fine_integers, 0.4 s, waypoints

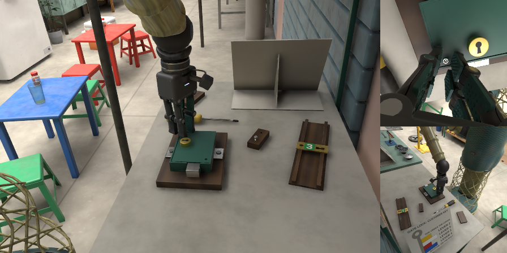R 653 -9 862, -1 0 -100, -70 -71 1, 16. Camera 638 -699 1276, 4 85 -52, 99 -10 -8
65256,-874,86166,28999,-11946,-114,1628

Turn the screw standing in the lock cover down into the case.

64953,-1609,86105,31414,865,-123,1629
